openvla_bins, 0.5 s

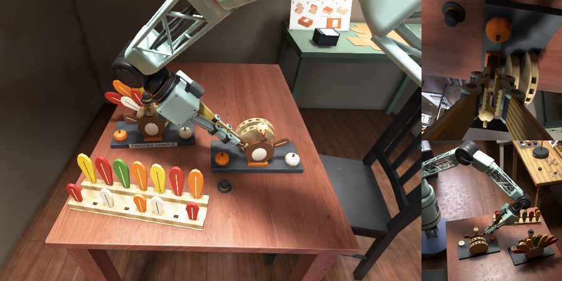R 62 -7 761, 72 52 46, -1 -66 75, 6. Base. Camera 616, 2 -76 -65

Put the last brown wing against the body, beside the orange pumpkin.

133 130 129 128 128 128 34 128 128 128
